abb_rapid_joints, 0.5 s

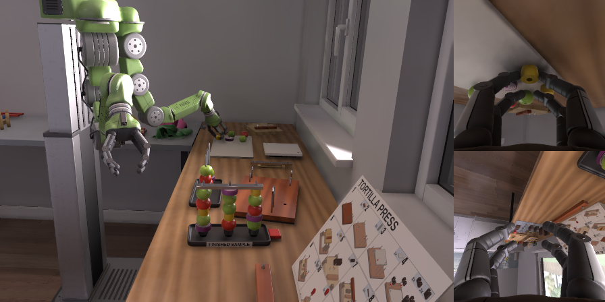R joints 63 -22 48 110 139 114 56, 274 -608 247, 26 -64 -72, 93 38 0, 44, tips 18 -30 147, 18 30 147, -18 30 146, -18 -30 147. L joints 40 5 10 91 151 89 70, 474 551 38, 36 38 -85, -73 69 0, 25, tips 19 20 146, 18 -21 146, -18 -14 144, -18 15 144. Torso joints 734. Base. Camera 537 -1549 585, -1 96 -29, 100 2 2
T_ROB_R: MoveAbsJ [63.0,-21.6,48.4,110.2,138.8,114.2,55.6], vmax, fine, tool0;
T_ROB_R: g_MoveTo 44.1;
T_ROB_R: Set_thumb [18.1,-30.2,146.7];
T_ROB_R: Set_index [18.4,30.0,146.7];
T_ROB_R: Set_middle [-18.4,29.6,146.4];
T_ROB_R: Set_ring [-18.4,-30.1,146.9];
T_ROB_L: MoveAbsJ [40.5,5.2,9.8,91.5,150.5,88.8,70.0], vmax, fine, tool0;
T_ROB_L: g_MoveTo 25.0;
T_ROB_L: Set_thumb [18.6,20.3,146.0];
T_ROB_L: Set_index [18.4,-20.7,146.0];
T_ROB_L: Set_middle [-18.4,-14.0,144.2];
T_ROB_L: Set_ring [-18.4,14.6,143.9];
Set_torso [734.5];
Set_base [0.0,0.0,0.0];

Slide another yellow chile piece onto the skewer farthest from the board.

T_ROB_R: MoveAbsJ [63.1,-21.6,48.4,110.2,138.8,114.2,55.5], vmax, fine, tool0;
T_ROB_R: g_MoveTo 44.3;
T_ROB_R: Set_thumb [18.1,-30.2,146.6];
T_ROB_R: Set_index [18.4,29.5,146.6];
T_ROB_R: Set_middle [-18.4,29.6,146.3];
T_ROB_R: Set_ring [-18.4,-30.1,146.8];
T_ROB_L: MoveAbsJ [39.6,3.5,15.5,97.0,145.0,101.5,64.4], vmax, fine, tool0;
T_ROB_L: g_MoveTo 9.6;
T_ROB_L: Set_thumb [18.6,12.6,144.2];
T_ROB_L: Set_index [18.4,-11.9,144.2];
T_ROB_L: Set_middle [-18.4,-11.1,144.2];
T_ROB_L: Set_ring [-18.4,11.7,143.8];
